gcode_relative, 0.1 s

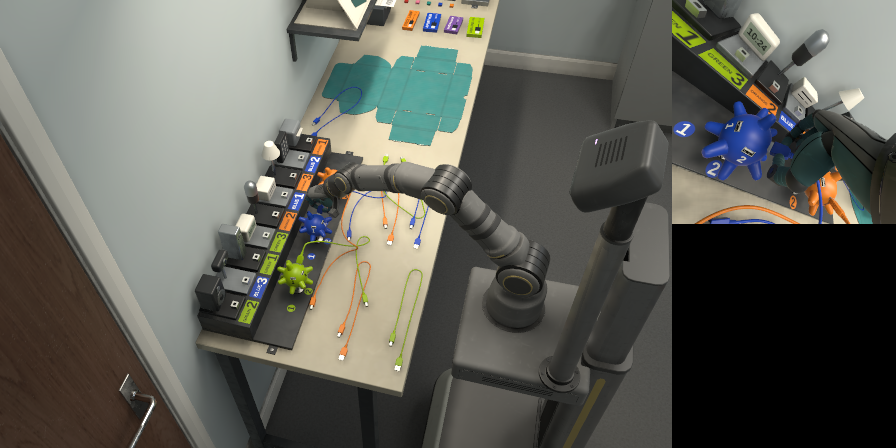R 607 -182 98, -2 -10 -99, 96 -26 1, 5, tips 15 26 90, 15 50 92, 6 38 52. Base. Camera 135 947 1491, 23 -60 -77, -96 -28 -7

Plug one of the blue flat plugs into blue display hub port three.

G91 G1 X0.0 Y0.0 Z0.0 A0.0 B0.0 C0.0 S6.5
M100 (thumb) 0.3 -0.9 0.1
